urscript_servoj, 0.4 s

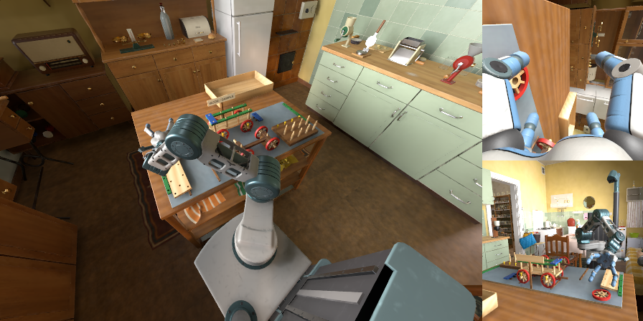R joints 49 -90 48 96 55 -13 89, 745 12 912, 90 -28 -33, 2 -74 67, 139, tips 0 -79 157, 79 0 158, 0 79 158, -79 0 157. Torso joints 524. Base. Camera -2 115 1489, 47 -40 -79, -65 -76 0
servoj([0.8618, -1.5664, 0.8357, 1.6827, 0.9538, -0.2203, 1.5559])
rq_move(35)
set_thumb([0.000, -0.079, 0.157])
set_index([0.079, 0.000, 0.158])
set_middle([0.000, 0.079, 0.158])
set_ring([-0.079, 0.000, 0.157])
set_torso([0.524])
set_base([0.000, 0.000, 0.0000])

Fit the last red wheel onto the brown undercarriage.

servoj([0.8756, -1.5886, 0.9182, 1.6423, 0.9838, -0.2759, 1.6015])
rq_move(34)
set_thumb([0.000, -0.080, 0.158])
set_ring([-0.079, 0.000, 0.158])
set_base([0.000, 0.000, -0.0001])
